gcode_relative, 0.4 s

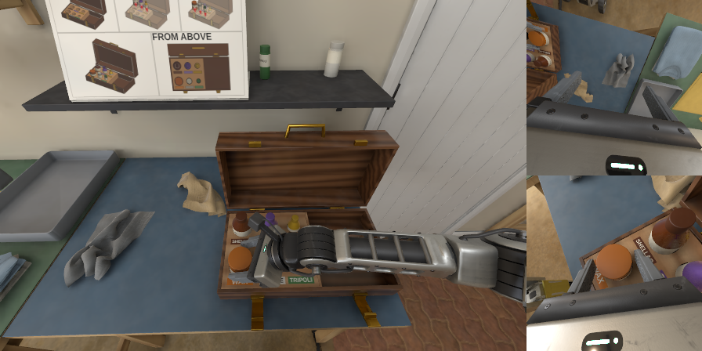R 320 53 79, 18 69 -70, 96 -26 0, 69. L 291 385 382, 0 0 -100, -3 100 0, 110. Base. Head 0 45. Camera 121 0 560, 71 0 -71, 0 -100 0

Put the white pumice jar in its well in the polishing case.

T1 G91 G1 X-2.2 Y-16.3 Z47.0
